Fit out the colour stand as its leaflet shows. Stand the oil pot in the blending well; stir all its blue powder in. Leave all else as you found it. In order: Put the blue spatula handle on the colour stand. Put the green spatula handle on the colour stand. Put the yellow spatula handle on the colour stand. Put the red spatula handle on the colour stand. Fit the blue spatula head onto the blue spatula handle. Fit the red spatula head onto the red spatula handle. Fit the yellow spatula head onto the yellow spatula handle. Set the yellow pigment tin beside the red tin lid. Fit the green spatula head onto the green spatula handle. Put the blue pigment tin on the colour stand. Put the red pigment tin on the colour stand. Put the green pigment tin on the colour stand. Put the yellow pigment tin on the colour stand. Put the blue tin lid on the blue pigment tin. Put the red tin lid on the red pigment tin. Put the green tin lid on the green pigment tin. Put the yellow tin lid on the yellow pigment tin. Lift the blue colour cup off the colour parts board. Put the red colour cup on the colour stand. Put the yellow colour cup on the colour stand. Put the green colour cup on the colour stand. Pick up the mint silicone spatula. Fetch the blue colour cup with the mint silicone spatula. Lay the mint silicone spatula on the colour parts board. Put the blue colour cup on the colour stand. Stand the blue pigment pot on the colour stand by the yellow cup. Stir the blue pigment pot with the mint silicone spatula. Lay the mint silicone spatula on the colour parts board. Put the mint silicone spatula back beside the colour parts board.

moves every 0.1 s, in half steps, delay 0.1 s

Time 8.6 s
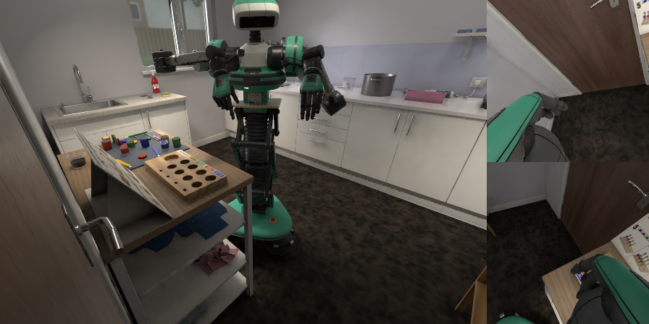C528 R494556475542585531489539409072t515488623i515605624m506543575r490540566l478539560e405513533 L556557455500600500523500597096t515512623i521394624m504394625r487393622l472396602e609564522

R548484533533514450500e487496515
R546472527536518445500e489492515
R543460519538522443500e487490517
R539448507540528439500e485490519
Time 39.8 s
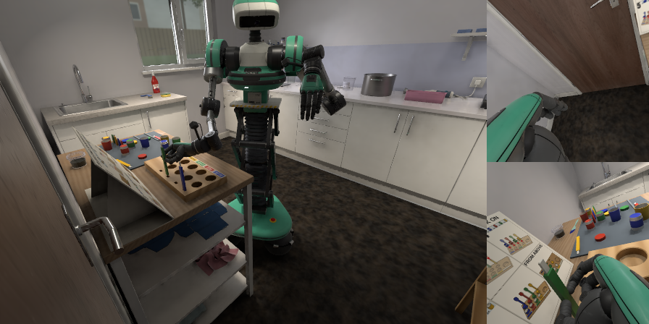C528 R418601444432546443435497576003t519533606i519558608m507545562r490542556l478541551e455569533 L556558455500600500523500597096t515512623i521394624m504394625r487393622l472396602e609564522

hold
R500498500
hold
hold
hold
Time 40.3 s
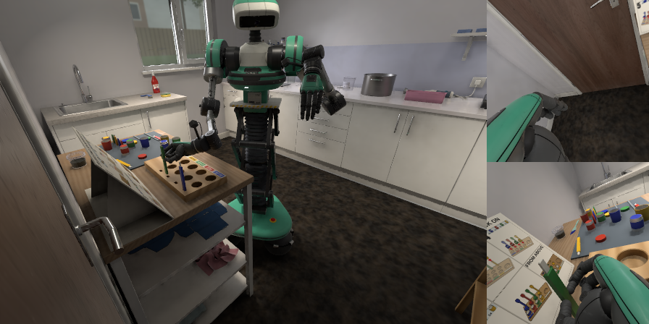C528 R418600444432546443435497576003t519533606i519558608m507545562r490542556l478541551e454568533 L556558455500600500523500597096t515512623i521394624m504394625r487393622l472396602e609564522

R502502500500504500500
R502506500500510500500
R504508498500510498500e525482478
R504510500e525492488
R502510500e522498497
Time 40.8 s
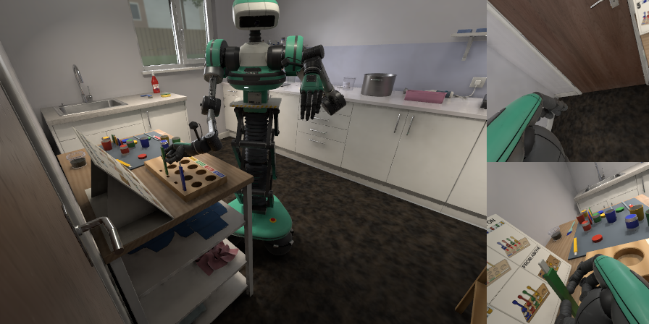C528 R418601443429546447439498579003t519533606i519558608m507545562r490542556l478541551e458566530 L556558455500600500523500597096t515512623i521394624m504394625r487393622l472396602e609564522

R500510502e516500499
R500508500e518500499
R500510500e522500499
R500510500e530498496
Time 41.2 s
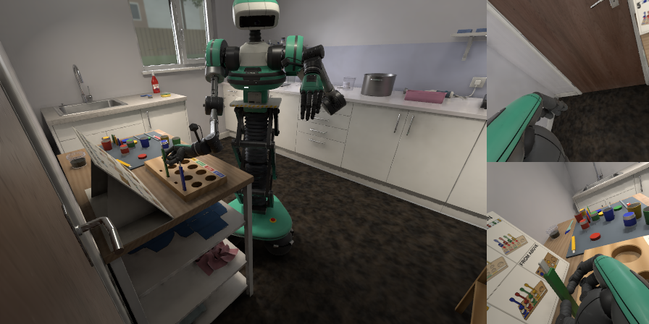C528 R418604444429546447439498579003t519533606i519558608m507545562r490542556l478541551e462566529 L556558455500600500523500597096t515512623i521394624m504394625r487393622l472396602e609564522

R500510500e536494496
R500500500e498500500
R502498500e486502499
hold
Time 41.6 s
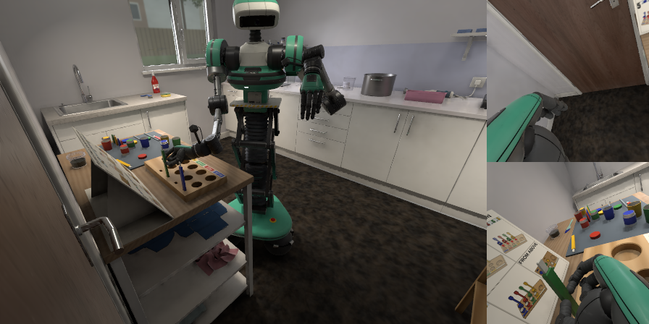C528 R419604444429546447439498579003t519533606i519558608m507545562r490542556l478541551e464566529 L556558456500600500523500597096t515512623i521394624m504394625r487393622l472396602e609564522

hold
hold
hold
R500486500
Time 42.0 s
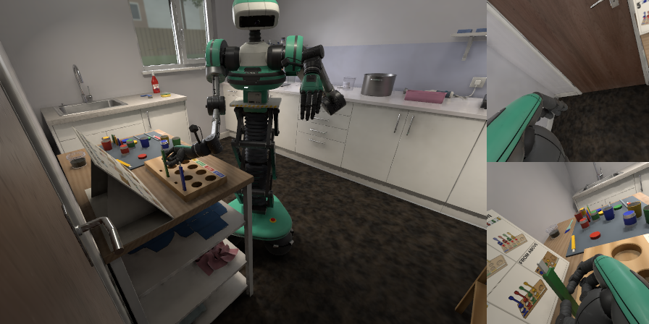C528 R418604443429546447439498579003t519533606i519558608m507545562r490542556l478541551e464565529 L556558455500600500523500597096t515512623i521394624m504394625r487393622l472396602e609564522

R500476500
R500478500e490504503
R500488500e488500499
R498492500e488500497
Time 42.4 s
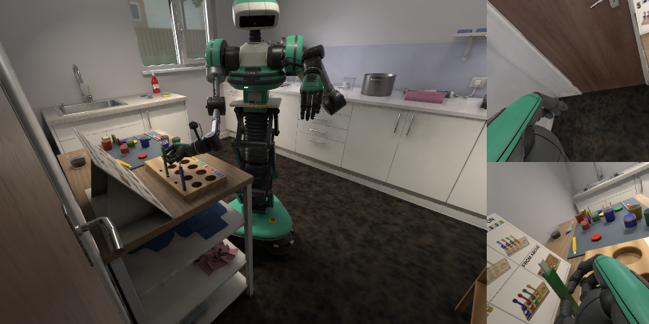C528 R419601443429546447439498579003t519533606i519558608m507545562r490542556l478541551e462566530 L556558455500600500523500597096t515512623i521394624m504394625r487393622l472396602e609564522

Re492500499
Rt499505498r499501499l500501500
hold
hold
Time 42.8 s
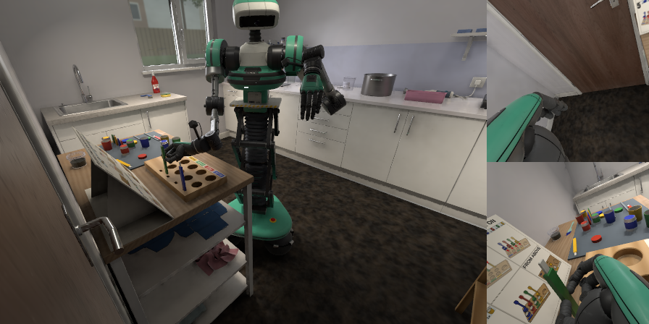C528 R418600443429546447439498579003t518533606i519558608m507545562r490542556l478542551e461566530 L556558455500600500523500597096t515512623i521394624m504394625r487393622l472396602e609564522

R500500502500502500500
R498504502500506498500
R498506502500510498500
R498508502500508498500e515486485
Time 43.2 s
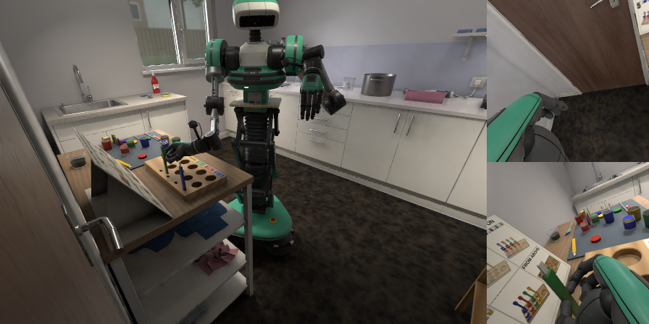C528 R418601444428547449441498581003t518533606i519558608m507545562r489543556l478542551e462564528 L556558455500600500523500597096t515512623i521394624m504394625r487393622l472396602e609564522

R500510502e524494494
R500510500e528498498
R500508500e528494498
Re532492496
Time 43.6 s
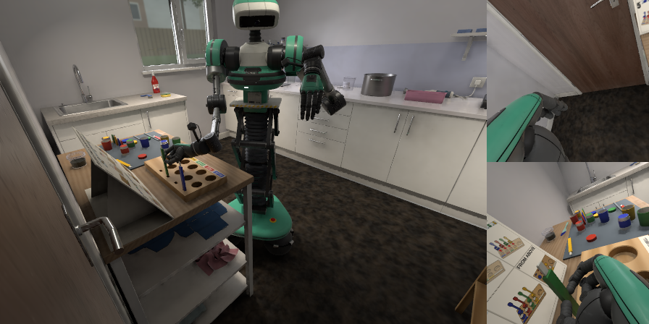C528 R418603444427547451443498582003t518533606i519558608m507545562r489543556l478542551e467563527 L556558455500600500523500597096t515512623i521394624m504394625r487393622l472396602e609564522

R500506502e534490498
R502506502e524494498
R502506502500500500500e510498501
R500504502e500502502
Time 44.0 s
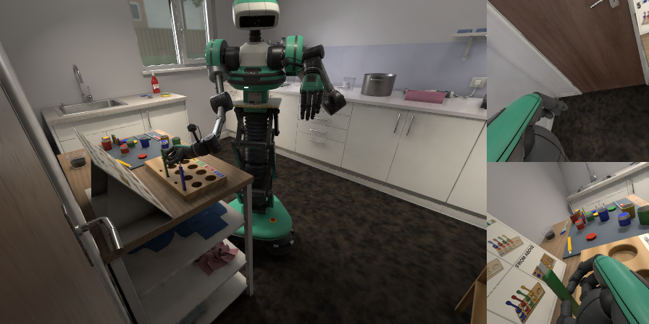C528 R418604444427547451443498582003t518533606i519558608m507545562r489543556l478542551e471562526 L556558455500600500523500597096t515512623i521394624m504394625r487393622l472396602e609564522

R500500500
R498500500
hold
L500500500
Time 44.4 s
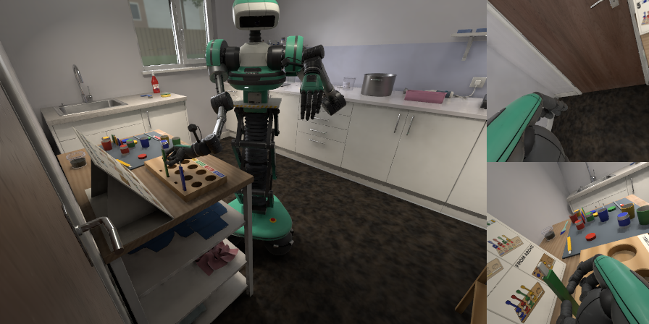C528 R418604444427547451443498582003t518533606i519558608m507545562r489543556l478542551e471562527 L556558455500600500523500597096t515512623i521394624m504394625r487393622l472396602e609564522

hold
hold
R500490500
R500482500
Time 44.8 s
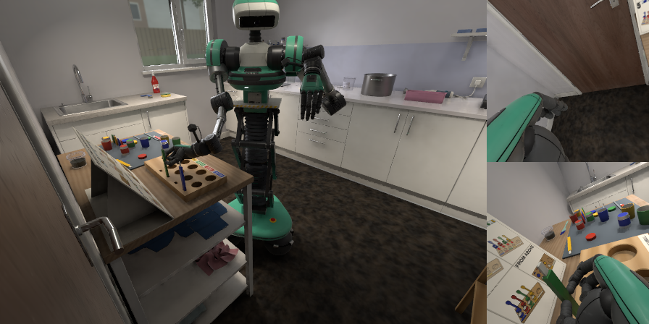C528 R418603444427548451443498582003t518533606i519558608m507545562r489543556l478542551e471562527 L556558455500600500523500597096t515512623i521394624m504394625r487393622l472396602e609564522

R500480500
R500486500e496506506
Re490506505
hold
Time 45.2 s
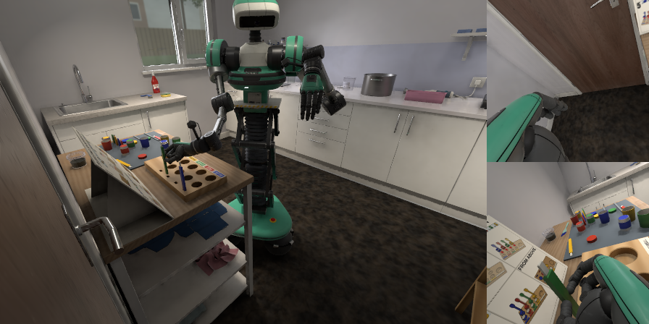C528 R418600444427548451443498582003t518533606i519558608m507545562r489543556l478542551e471563528 L556558455500600500523500597096t515512623i521394624m504394625r487393622l472396602e609564522

hold
R500498500
hold
hold
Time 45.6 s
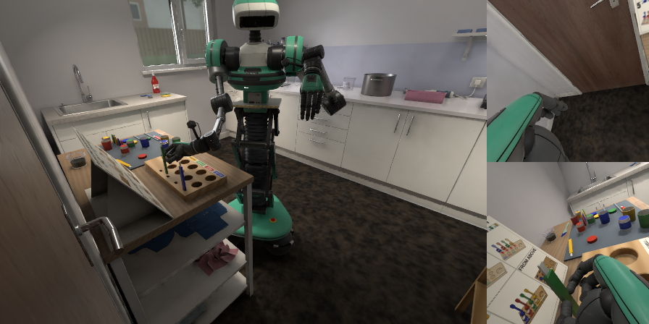C528 R418600444427547451443498582003t518533606i519558608m507545562r489543556l478542551e471563528 L556558455500600500523500597096t515512623i521394624m504394625r487393622l472396602e609564522

hold
R502502500498500498500
R506506500496502498500
R506508502494502498500
R502508502
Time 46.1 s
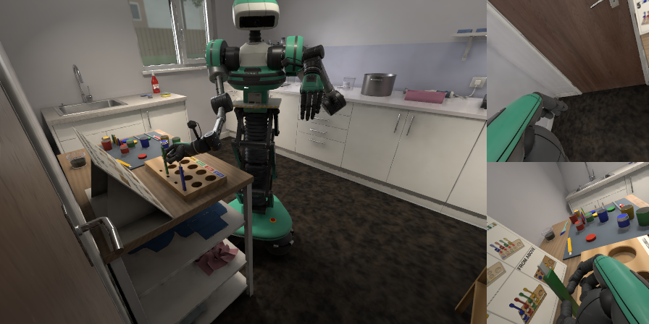C528 R419601444427547450444501583003t518533606i519558608m507545562r489543556l478542551e471563528 L556558455500600500523500597096t515512623i521394624m504394625r487393622l472396602e609564522

R500510502e506496498
R500506500e504494498
R502504502e502498500
R500504502e498502502
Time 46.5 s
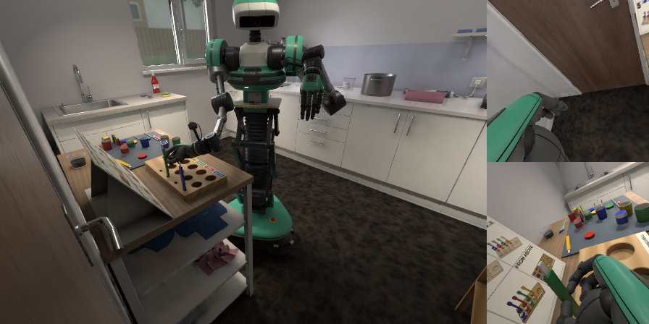C528 R419603444427547450444502583003t518533606i519558608m507545562r489543556l478542551e472563527 L556558455500600500523500597096t515512623i521394624m504394625r487393622l472396602e609564522

R500504502502500500500
hold
hold
hold
R502504502
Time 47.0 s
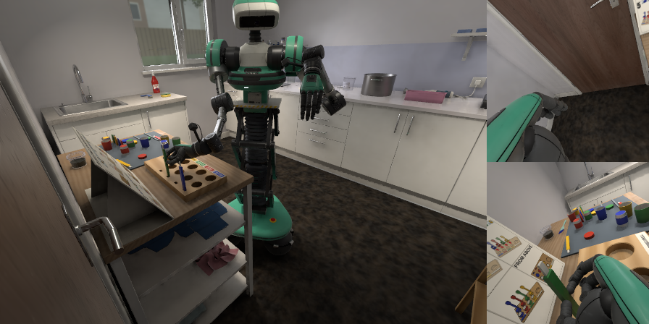C528 R419603444427547450444501583003t518533606i519558608m507545562r489543556l478542551e472563527 L556558455500600500523500597096t515512623i521394624m504394625r487393622l472396602e609564522

R502508504500498498500
hold
R500500500500500500500
R498500498
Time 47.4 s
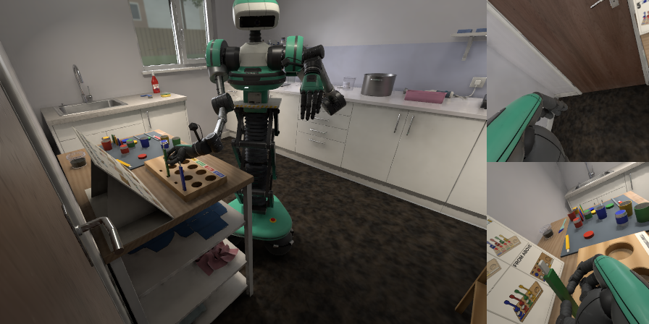C528 R419604445428547450443501582003t518533606i519558608m507545562r489543556l478542551e472563528 L556558456500600500523500597096t515512623i521394624m504394625r487393622l472396602e609564522

Rt501506497
hold
hold
hold
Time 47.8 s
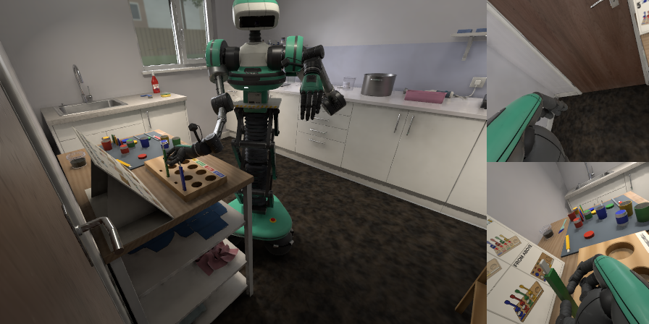C528 R419604444427547450444501583003t519533606i519558608m507545562r489543556l478542551e472563528 L556558455500600500523500597096t515512623i521394624m504394625r487393622l472396602e609564522

R500488500
R500480498
R500478498e494504504
R500486500e490504503
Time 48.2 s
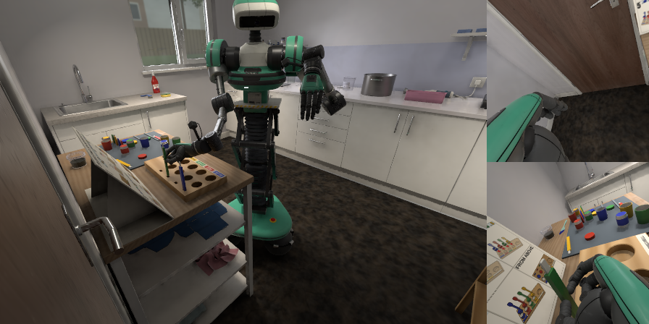C528 R419601444428547450444501583003t519533606i519558608m507545562r489543556l478542551e472564528 L556558455500600500523500597096t515512623i521394624m504394625r487393622l472396602e609564522

Re488504501
R500498500
hold
hold
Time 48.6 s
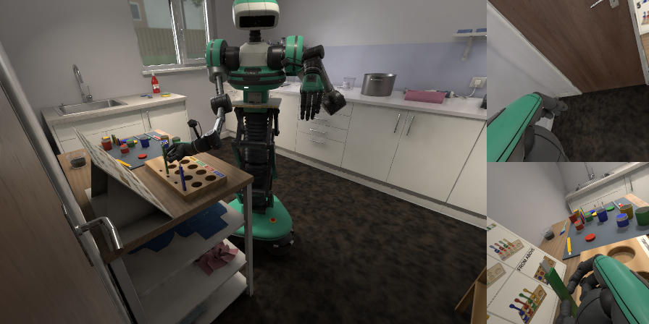C528 R419600444427547450444501583003t519533606i519558608m507545562r489543556l478542551e470564529 L556558455500600500523500597096t515512623i521394624m504394625r487393622l472396602e609564522

hold
R498500500502500498500
R494502498506500496500
R490504499508500493500e488498495
R492506499506500494500e486500497
R496510500e488500499
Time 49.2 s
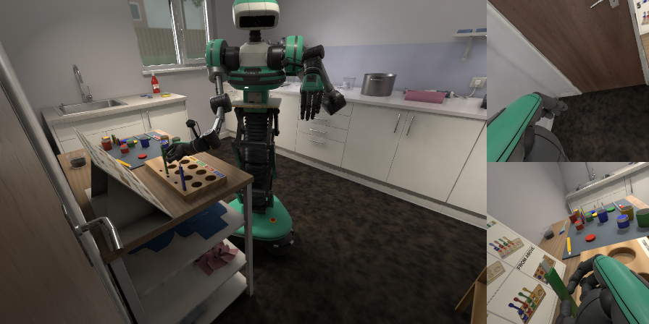C528 R418601444429551452444500583003t519533606i519558608m507545562r489543556l478542551e468564528 L556558455500600500523500597096t515512623i521394624m504394625r487393622l472396602e609565522

R500510500e490498497
R500508500e490498499
R500506500e492500499
R500506500e492500499
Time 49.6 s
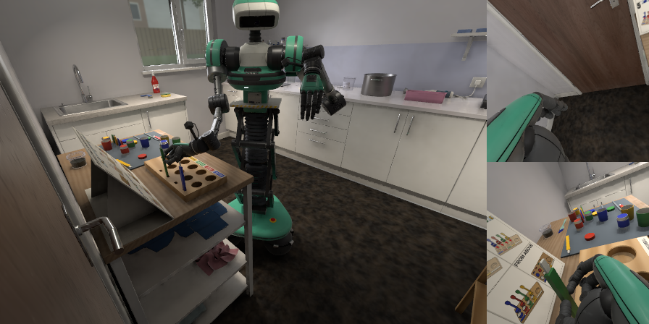C528 R418603444430552452444500583003t519533606i519558608m507545562r489543556l478542551e467563527 L556558455500600500523500597096t515512623i521394624m504394625r487393622l472396602e609564522

R498508500e496498498
R498510500e500496496
R500512500
R500500500
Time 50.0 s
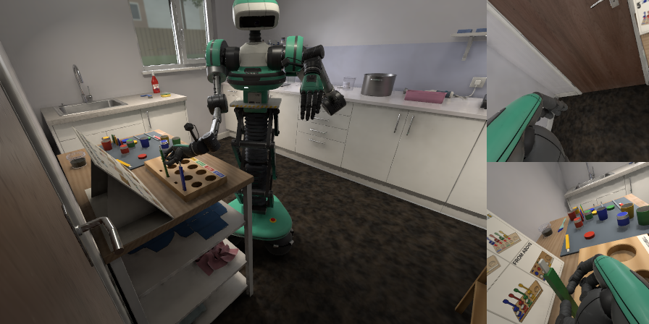C528 R417604444429552452443500582003t519533606i519558608m507545562r489543556l478542551e466563527 L556558455500600500523500597096t515512623i521394624m504394625r487393622l472396602e609564522

R500498502
hold
R500500500
hold
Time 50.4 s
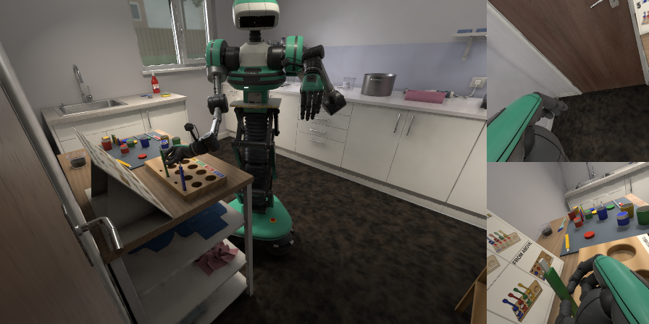C528 R417604444430552452443500582003t519533606i519558608m507545562r489543556l478542551e466563527 L556558455500600500523500597096t515512623i521394624m504394625r487393622l472396602e609564522

hold
R500498500
R500488500
R500478500
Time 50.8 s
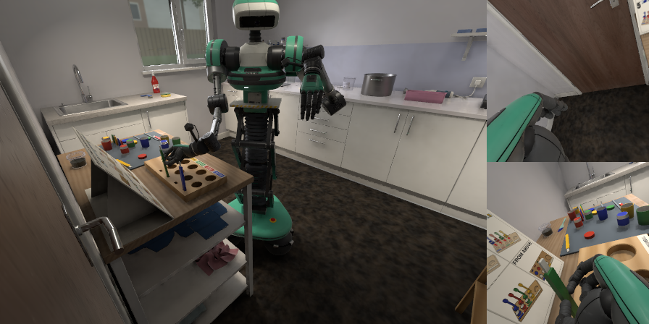C528 R417603444430552452444500583003t519533606i519558608m507545562r489543556l478542551e466563527 L556558455500600500523500597096t515512623i521394624m504394625r487393622l472396602e609564522

R500480502e492508507
R500486500e488504503
Re488502501
hold
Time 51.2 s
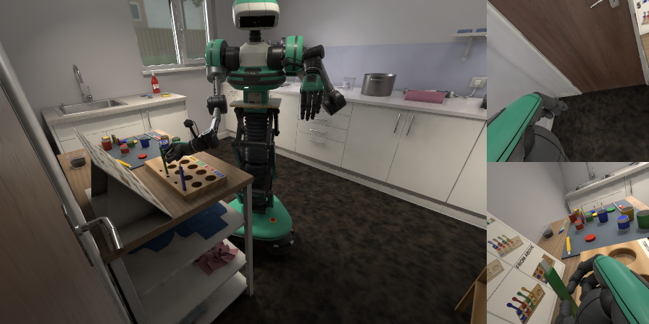C528 R418601444430552452443500582003t519533606i519558608m507545562r489543556l478542551e465564528 L556558455500600500523500597096t515512623i521394624m504394625r487393622l472396602e609564522

R500498500
Rt499506496i501493496
hold
hold
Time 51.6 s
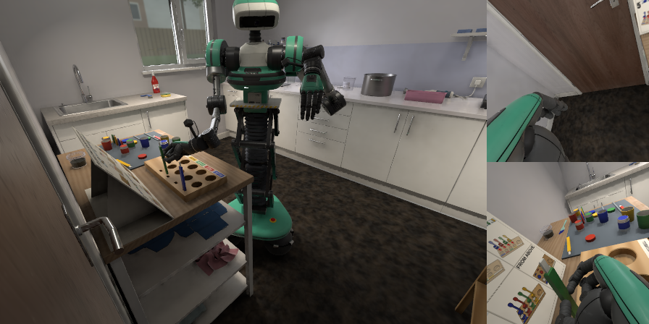C528 R418600444430552452443500582003t519533606i519558608m507545562r489543556l478542551e465564528 L556558455500600500523500597096t515512623i521394624m504394625r487393622l472396602e609564522

R500502500500496502500
R500504502500490502500e491518519
R500506502502484502500
R502504502502482502500e484530531
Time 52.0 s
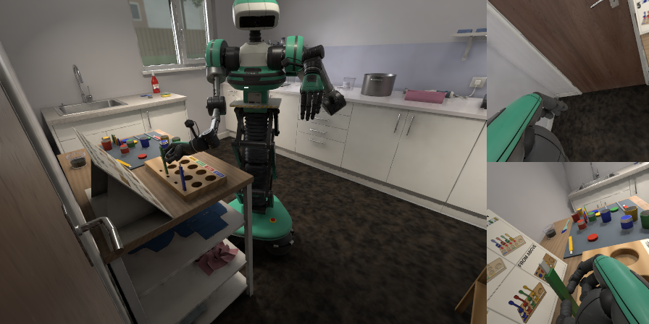C528 R418601444432552448439499579003t518534606i519558608m507545562r489543556l478542551e463567531 L556558455500600500523500597096t515512623i521394624m504394625r487393622l472396602e609564522

R502506502500484502500
R504506502500484502500e482526529
R504506500500486502500
R502508500e483510513
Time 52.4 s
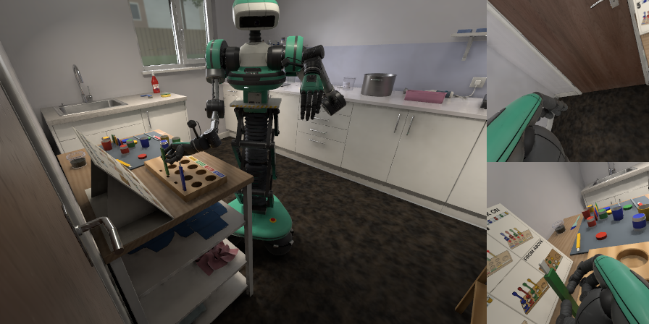C528 R419602444437551441430498572003t518534606i519558608m507545562r489543556l478542551e460572536 L556558455500600500523500597096t515512623i521394624m504394625r487393622l472396602e609565522

R500510502e486500503
R498508500e488498499
R498508500e490496499
R500512500e490498499
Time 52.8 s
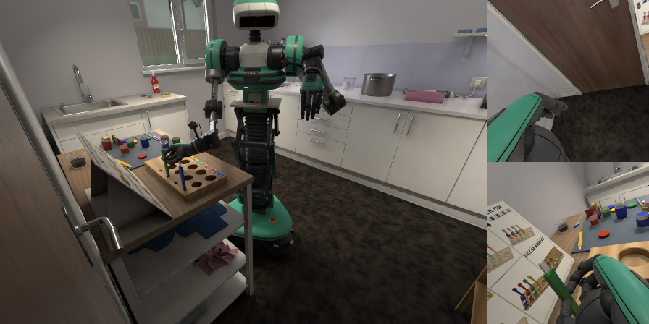C528 R418604444438551440430498571003t518534606i519558608m507545562r489543556l478542551e458572536 L556558455500600500523500597096t515512623i521394624m504394625r487393622l472396602e609565522

R500512500e492498499
R500512500e492498499
R500510500e492496499
R500510502e492496499
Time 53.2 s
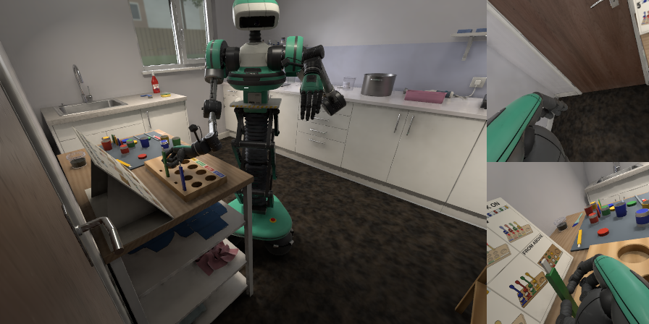C528 R419607444438551440430498571003t518534606i519558608m507545562r489543556l478542551e456572536 L556558455500600500523500597096t515512623i521394624m504394625r487393622l472396602e609565522

R500512500e494496498
R498512500e498498498
R498512500e500498498
R500512500
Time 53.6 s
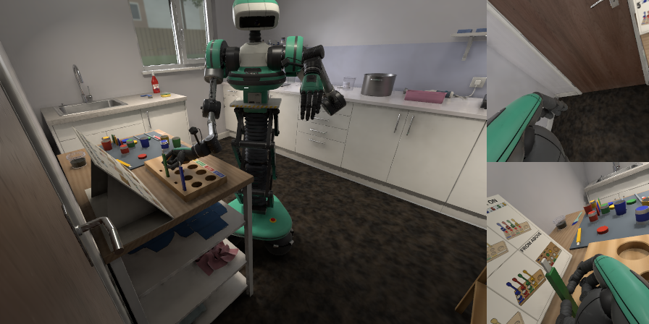C528 R418609444438551440430498571003t518534606i519558608m507545562r489543556l478542551e455571535 L556558455500600500523500597096t515512623i521394624m504394625r487393622l472396602e609565522

R502510500
R500500500
R500498502
hold
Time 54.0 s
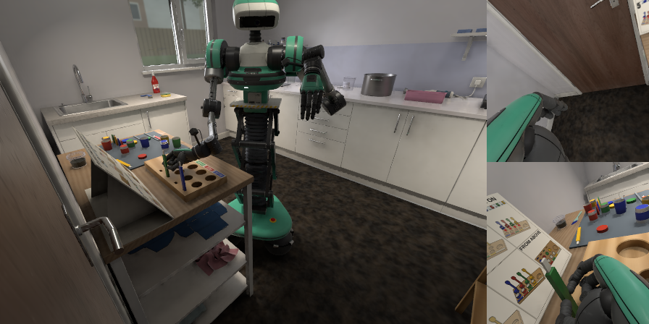C528 R418610444438551440430498571003t518534606i519558608m507545562r489543556l478542551e456571535 L556558455500600500523500597096t515512623i521394624m504394625r487393622l472396602e609564522

hold
hold
hold
R500500500t500504498
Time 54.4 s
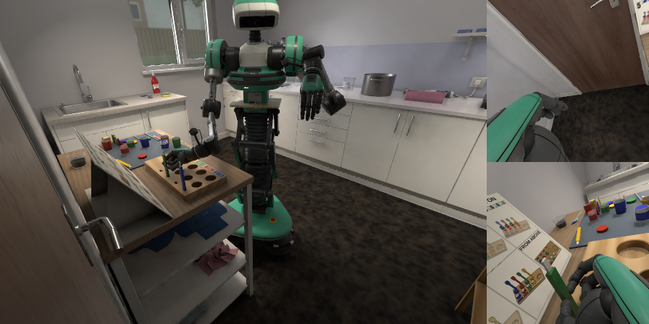C528 R418610444438551440430498571003t518534606i519558608m507545562r489543556l478542551e456571535 L556558455500600500523500597096t515512623i521394624m504394625r487393622l472396602e609564522

R500502500t500502499i500497498
Rt500499500i500501500
hold
Rt500498500i500502500
R502498502t500497501i500502500
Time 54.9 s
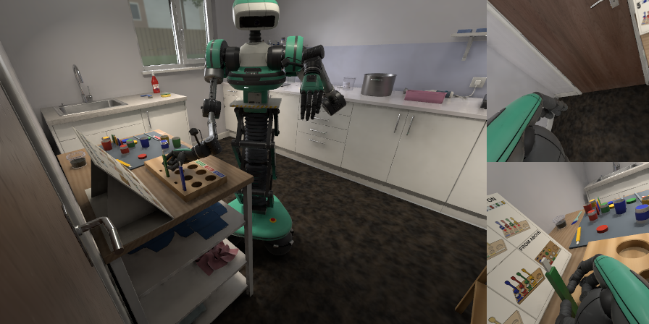C528 R419610444438551440430498571004t519533606i519559608m507545562r489543556l478542551e456571535 L556558455500600500523500597096t515512623i521394624m504394625r487393622l472396602e609564522

R507484508502498500500t500495500i500504500
R511468515508494499500t499497500i499504500m500499504r500499502l500499501
R497456522518484501500t499494500i499508500m500499506r500498506l501498505
R478452526530476502500t499496500i499506499m500500507r500499504l500499503
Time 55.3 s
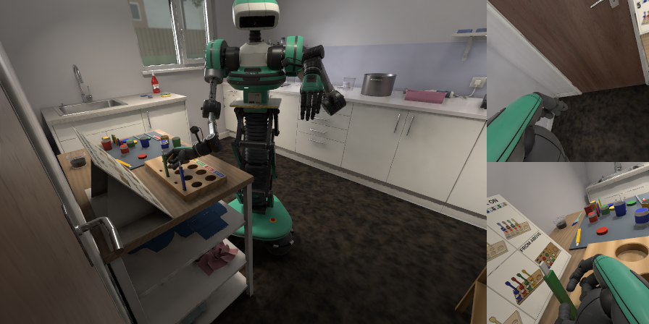C528 R420606446440553440428495569011t518528606i519564608m507544564r490542557l478541551e453574540 L556558455500600500523500597096t515512623i521394624m504394625r487393622l472396602e609564522

R456458533538470503500t499497500i499504499m500500506r501498504l501498505
R444470538542468503500i499501500m500500505r500499505l500500503
R437482540542466503500m500499504
R434488538542464503500r500501503l501500502
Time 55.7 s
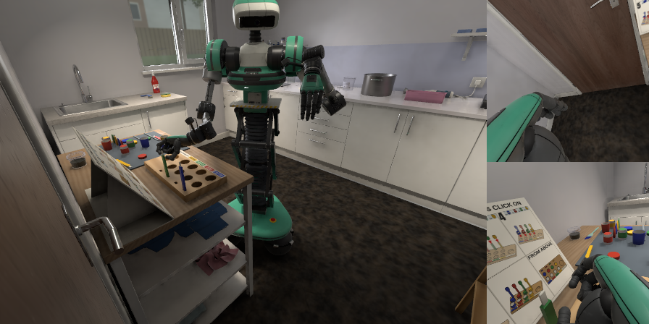C528 R411599453451568445415478548017t517525606i517569608m507544572r490540563l478540557e441578552 L556558455500600500523500597096t515512623i521394624m504394625r487393622l472396602e609564522

R434492536542464503500m500500502r500500502e424492557
R432496537542466503500e423484553
R432498537544466505500r500500501l500500501
R434502536544466505500
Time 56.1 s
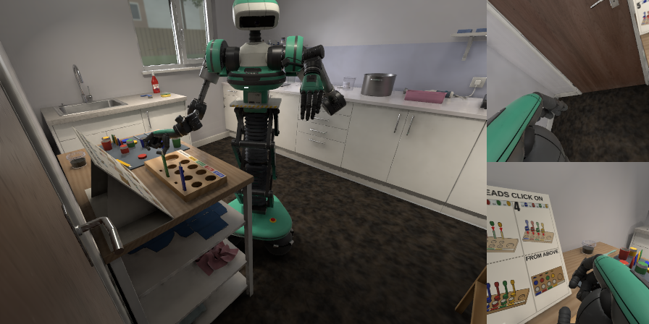C528 R398599460462581456408466518016t517525606i517569608m507544574r490540566l479539558e426576563 L556558455500600500523500597096t515512623i521394624m504394625r487393622l472396602e609564522

R434502534542466503500
R434504534542466501500
R432506535542466503500
R434508536542466503500e440454538
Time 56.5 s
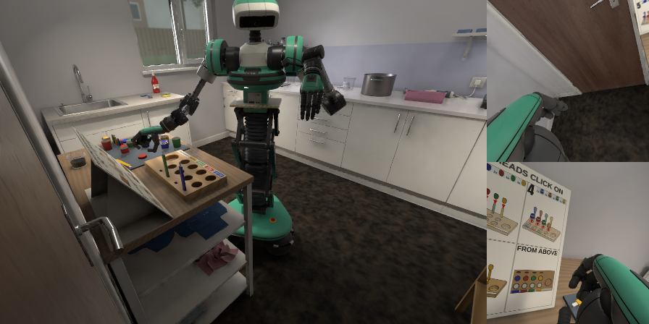C528 R385600468468591474408463484017t517525606i517569608m507544574r490540566l478540559e414569571 L556558455500600500523500597096t515512623i521394624m504394625r487393622l472396602e609564522

R436510534542466503500
R436512534544466503500
R436518534544466503500
R436520532542466501500
